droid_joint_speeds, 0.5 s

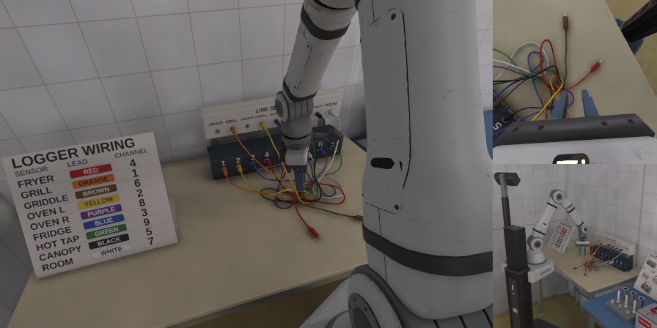R joints 30 23 124 -12 37 123, 402 -229 120, -11 -8 -99, -59 80 1, 27. Torso joints 561. Base. Camera 70 199 568, 65 -49 -58, -63 -78 -5

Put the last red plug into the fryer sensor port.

[0.13, 0.06, 0.33, 0.12, -0.28, 1.03, 0.76, 0.000, 0.000, 0.000, 0.000]
